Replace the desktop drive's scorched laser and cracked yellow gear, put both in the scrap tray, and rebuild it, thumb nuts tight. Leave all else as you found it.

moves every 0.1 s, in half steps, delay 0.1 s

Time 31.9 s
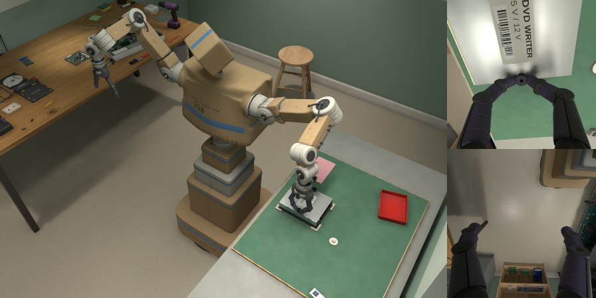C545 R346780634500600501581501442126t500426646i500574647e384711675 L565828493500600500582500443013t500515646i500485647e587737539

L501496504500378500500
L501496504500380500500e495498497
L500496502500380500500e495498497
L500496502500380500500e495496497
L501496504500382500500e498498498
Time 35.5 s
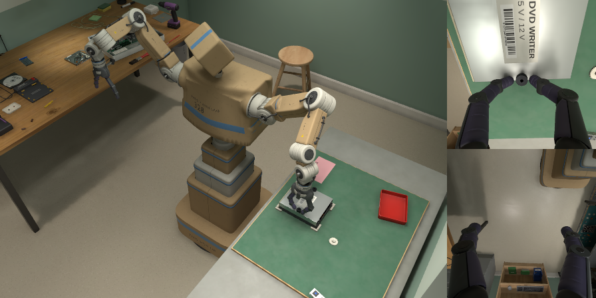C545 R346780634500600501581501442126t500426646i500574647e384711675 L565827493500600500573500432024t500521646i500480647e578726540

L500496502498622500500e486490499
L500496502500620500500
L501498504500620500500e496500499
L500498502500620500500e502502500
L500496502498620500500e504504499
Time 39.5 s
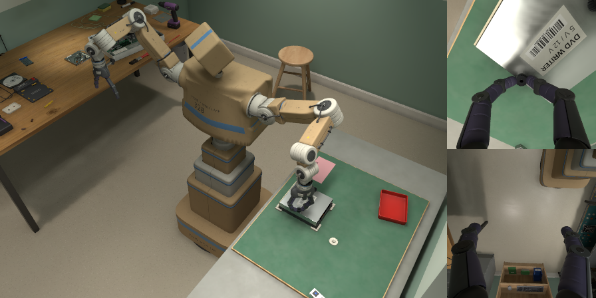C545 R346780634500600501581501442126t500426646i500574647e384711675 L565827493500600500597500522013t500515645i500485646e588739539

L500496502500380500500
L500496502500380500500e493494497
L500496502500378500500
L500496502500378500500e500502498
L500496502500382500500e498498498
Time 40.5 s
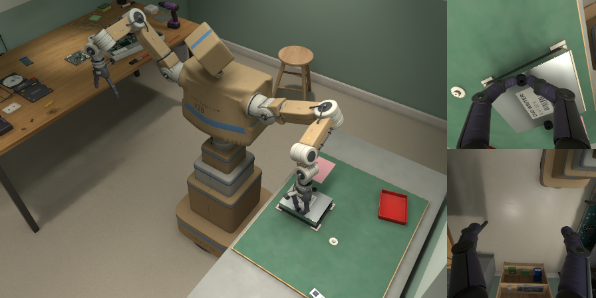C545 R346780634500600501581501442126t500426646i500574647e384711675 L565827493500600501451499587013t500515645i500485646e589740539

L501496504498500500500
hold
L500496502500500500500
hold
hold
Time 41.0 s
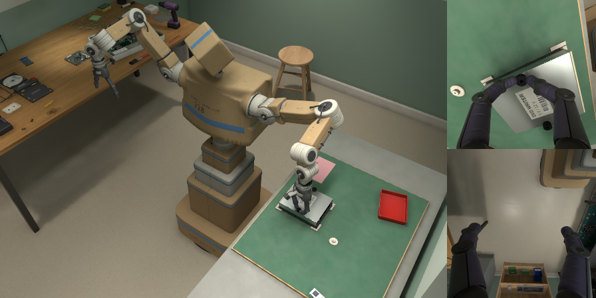C545 R346780634500600501581501442126t500426646i500574647e384711675 L565827493500600500450500587013t500515645i500485646e589740539

L501496504500502500500t500492497i500510496
L501496504500510500500t500497499i500504499
L500496502500544500500t500501500i500499500
L500496502498580500500t500503500i500497500
L501496504498606500500t500503500i500497500
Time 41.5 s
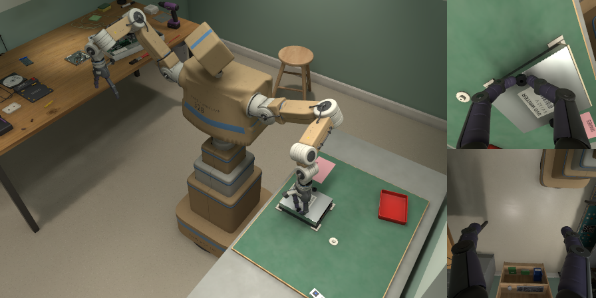C545 R346780634500600501581501442126t500426646i500574647e384711675 L565827493500600500469500595016t500517646i500484646e588739539

L501498504500614500500
L500498502500618500500t500501500e480474500
L500498502500620500500t500501500i500499500
L500496502500622500500t500501500i500499500
L500496502500622500500t500501500i500498500
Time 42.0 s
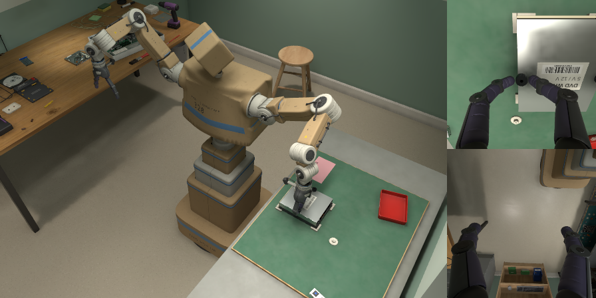C545 R346780634500600501581501442126t500426646i500574647e384711675 L565827493500600500565500576022t500519646i500481646e585734540

L500496502500622500500t500501500
L501496504500622500500
L501496504500620500500
L500498502500620500500e477478498
L500498502500622500500
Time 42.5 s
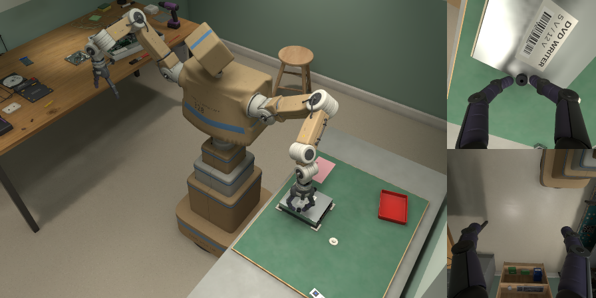C545 R346780634500600501581501442126t500426646i500574647e384711675 L565827493500600500598500479024t500521646i500479646e581729540

L500496502500620500500
L500496502500622502500
L502496502500620500500
L502498502498624500500e488490500
L501498504498620500500
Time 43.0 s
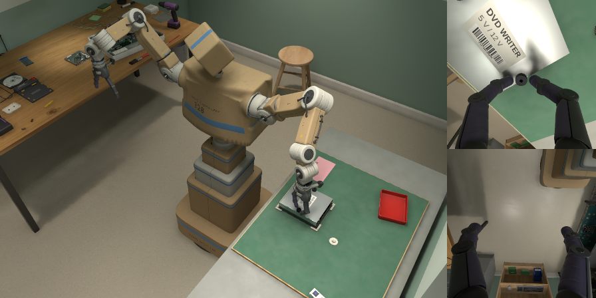C545 R346780634500600501581501442126t500426646i500574647e384711675 L565827493501600500529500404025t500521646i500479646e575724539

L501498504500622500500e498500500
L500496502500620500500
L500496502500620500500e502504498
L500496502500622500500
L500498502500620500500e504504497
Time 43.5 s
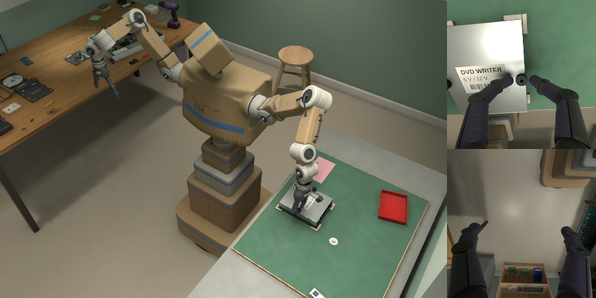C545 R346780634500600501581501442126t500426646i500574647e384711675 L565827493500600500430500428025t500521646i500479646e574723540

L500498502500622500500
L500498502500620500500e502502498
L500496502500622500500
L500496502500614502500
L501496504500602500500
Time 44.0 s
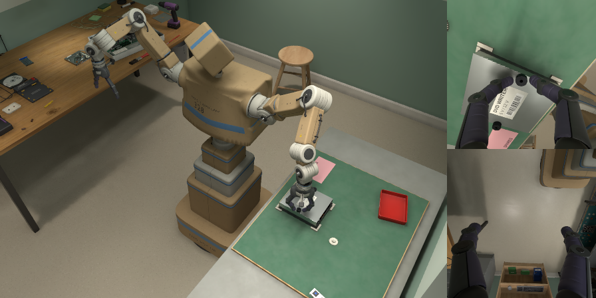C545 R346780634500600501581501442126t500426646i500574647e384711675 L565827493500600500404500526025t500521646i500479646e574723540

L500498502500564500500
L500498502
hold
hold
Lt500496500i500505500
L500496502498490500500
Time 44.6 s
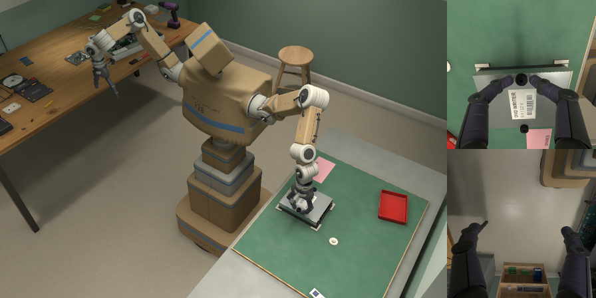C545 R346780634500600501581501442126t500426646i500574647e384711675 L565827493500600501420500560025t500521646i500479646e571721539

L500496502498456500500t500496500
L500498502500420500500t500496500i500505500
L500498502500394500500t500501500i500505500
L500498502500384500500t500498499i500504498
L500498502500382500500t500494497i500509496
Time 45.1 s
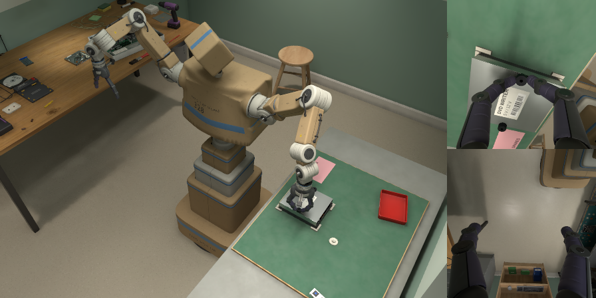C545 R346780634500600501581501442126t500426646i500574647e384711675 L565827493500600500401500515016t500517646i500484647e574723540

L500498502500380500500t500489496i500514494
L498496502500378500500t500489496i500515494
L498496502500378500500
L500496502500378500500i500515494
L500496502500378500500
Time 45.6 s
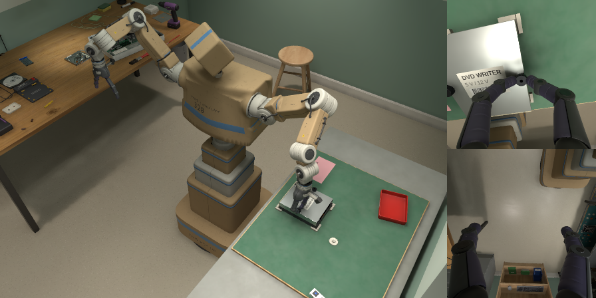C545 R346780634500600501581501442126t500426646i500574647e384711675 L565827493500600500430500429014t500515645i500485646e580728540

L500496502500378500500
L498496502500378500500
L498496502500378500500
L500496502500378500500
L500496502500378500500
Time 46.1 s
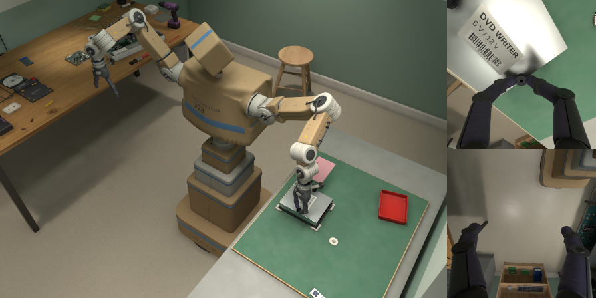C545 R346780634500600501581501442126t500426646i500574647e384711675 L565827493500600500529500404014t500515645i500485646e585734540

L498496502500378500500
L500496502500378500500
L500496502500380500500e499506496
L500496502500376500500e495498497
L500496502502378500500e495498497
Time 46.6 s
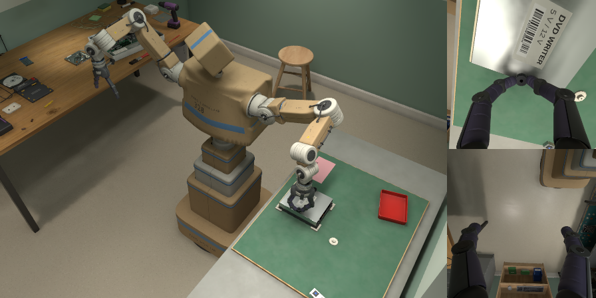C545 R346780634500600501581501442126t500426646i500574647e384711675 L565827493500600500599500489014t500515645i500485646e588739539

L500496502500380500500e495496497
L500496502500378500500
L500496502500380500500e498496498
L500496502500378500500
L500496502500380500500e498500498
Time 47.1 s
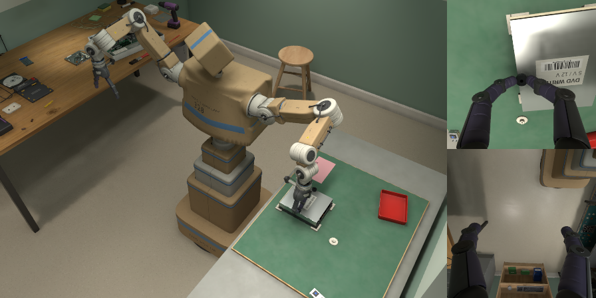C545 R346780634500600501581501442126t500426646i500574647e384711675 L565827493500600500556500583014t500516645i500485646e588738539

L500496502500378500500e498500500
L501496504500388500500
L501496504500400500500
L500496502498438500500
L500496502500474500500
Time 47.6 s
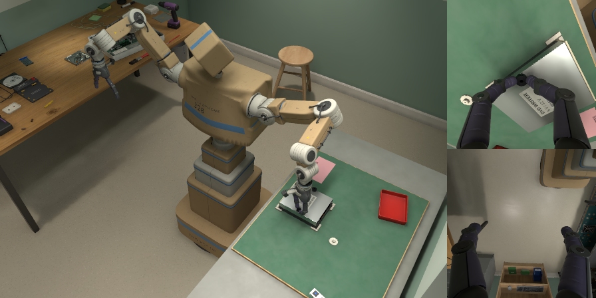C545 R346780634500600501581501442126t500426646i500574647e384711675 L565827493500600501461499592014t500515645i500485646e588740539

hold
hold
L501496504498502500500t500493498i500511496
L501496504498510500500t500497499i500504499
L501498504500544500500t500501500i500499500e492486499
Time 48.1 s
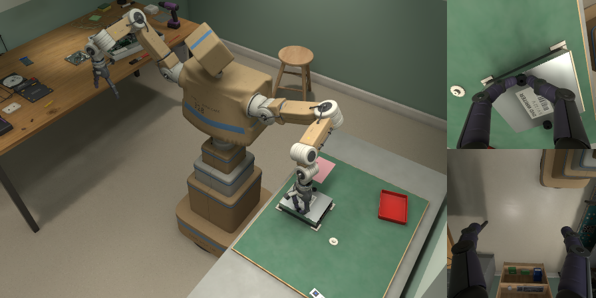C545 R346780634500600501581501442126t500426646i500574647e384711675 L565827493500600500451500587014t500516646i500485646e589741539

L500498502500580500500t500503500i500497500
L500496502500602500500t500504500i500497500
L500496502500614500500
L501496504500618500500t500501500
L501498504500622500500i500498500
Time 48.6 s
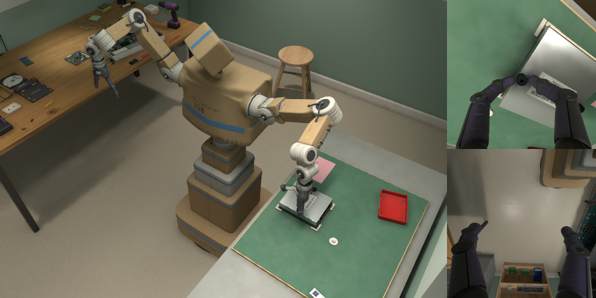C545 R346780634500600501581501442126t500426646i500574647e384711675 L565827493500600500516500599021t500520646i500482647e587737539

L500498502498618500500t500501500e482476501
L500496502498618500500
L500496502500618500500
L500496502500622500500
L500498502500622500500
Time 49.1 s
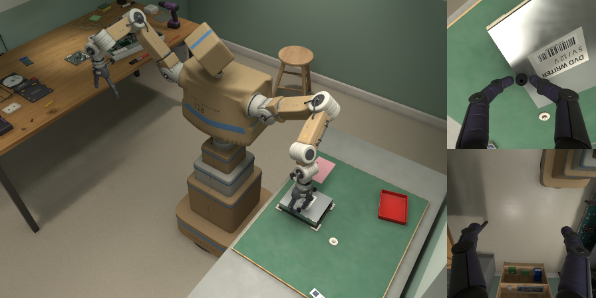C545 R346780634500600501581501442126t500426646i500574647e384711675 L565827493500600500594500535024t500521646i500480647e583731540

L501498504500618500500
L501496504500620500500
L500496502500620500500e475478498
L500496502500620500500
L500496502500618500500
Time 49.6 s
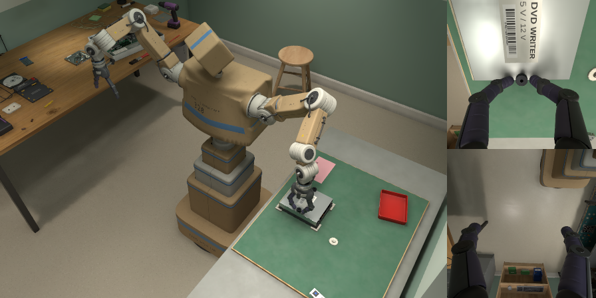C545 R346780634500600501581501442126t500426646i500574647e384711675 L565827493500600500575500434024t500521646i500480647e578726540

L500496502500618500500e487490498
L500498502498620502500
L500498502498618502500e500500500
L503498504500620500500
L500496502500620500500e500502498
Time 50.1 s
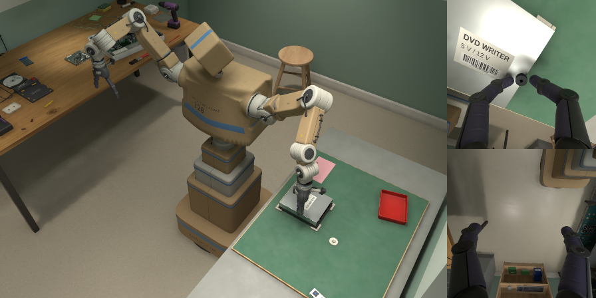C545 R346780634500600501581501442126t500426646i500574647e384711675 L565827493500600500481500402024t500521646i500480647e575723540

L500496502500618500500
L500498502498618500500e504504499
L500498502498618500500
L500498502500614500500e506506499
L500496502500600500500
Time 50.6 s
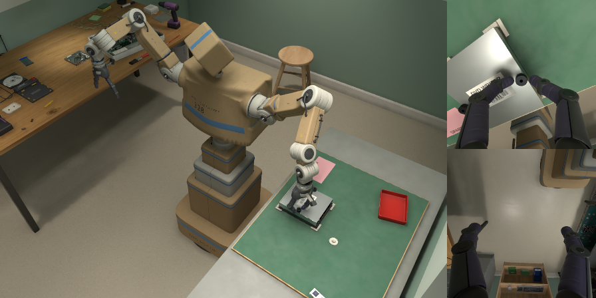C545 R346780634500600501581501442126t500426646i500574647e384711675 L565827493500600500405500468024t500521646i500480647e574723540

L500496502500564500500
hold
L501498504500504500500
L500498502
hold
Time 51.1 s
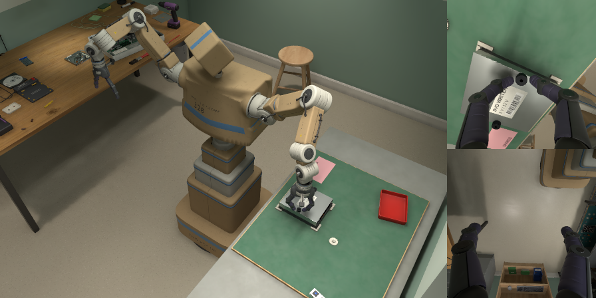C545 R346780634500600501581501442126t500426646i500574647e384711675 L565827493500600500401500515024t500521646i500480647e574723540

Lt500496500i500505500
L500498502500498500500
L500498502500488500500t500496500i500505500
L500496502500456500500t500496500i500501500
L500496502500418500500t500498499i500504498
L500498502500392500500t500495498i500511496
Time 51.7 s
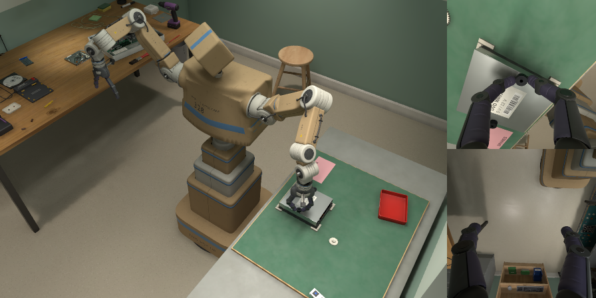C545 R346780634500600501581501442126t500426646i500574647e384711675 L565827493500600500400500502018t500517646i500483647e575724540

L500498502500382500500t500491496i500516493
L500496502500378498500t500490496i500516494
L500496502500374498500
L500496502500378500500
L500496502500376500500
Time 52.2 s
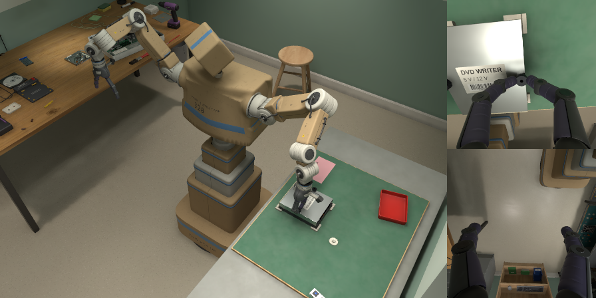C545 R346780634500600501581501442126t500426646i500574647e384711675 L565827493500600500446500416013t500516645i500486646e580728540

L500496502500374500500
L498496502500376498500
L498496502500378500500
L500496502500376500500
L500496502500374500500
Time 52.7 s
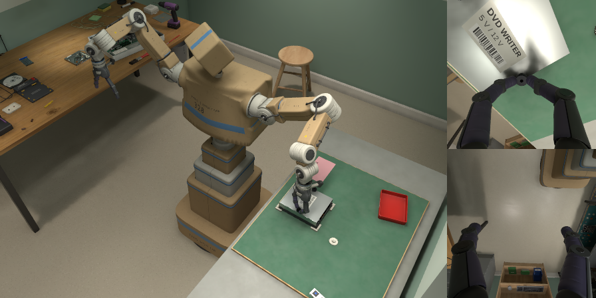C545 R346780634500600501581501442126t500426646i500574647e384711675 L565827493500600500549500413013t500515645i500486646e585734540

L500496502500376500500
L500496502500378500500e503510495
L500496502500376500500e497500496
L500496502500374500500
L500496502500376500500e495498497
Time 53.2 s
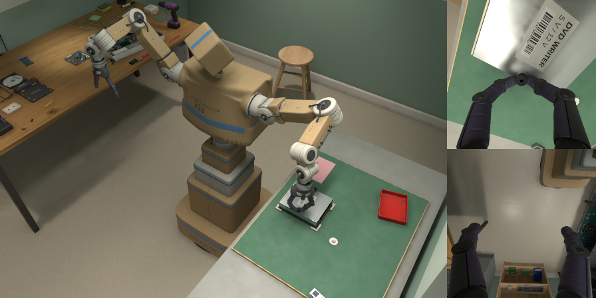C545 R346780634500600501581501442126t500426646i500574647e384711675 L565827493500600500600500504013t500515645i500486646e588738539

L500496502500376500500
L501496504500374500500e493494497
L501498504500374500500
L501498504500378500500e496496499
L500498502500386500500e496496499
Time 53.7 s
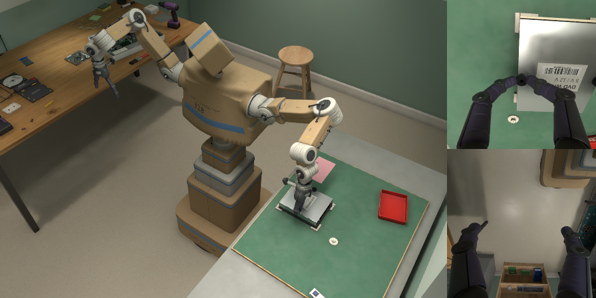C545 R346780634500600501581501442126t500426646i500574647e384711675 L565827493501600500542500591013t500516645i500486646e588738539

L500496502500396500500
L500494502500432500500
L501494504
L501494504
hold
